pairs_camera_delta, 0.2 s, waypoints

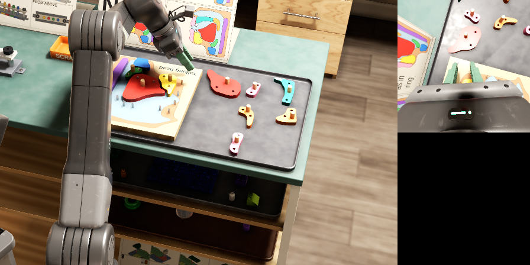R -28 -194 1774, 49 60 63, 9 68 -73, 29. Base. Camera 1168, 2 -72 -69

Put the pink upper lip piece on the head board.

position x=+48 y=+5 z=-4 rotation rx=-0.1 ry=+6.9 rz=+5.8 | base forward=+0 left=+0 turn_left=+0.0
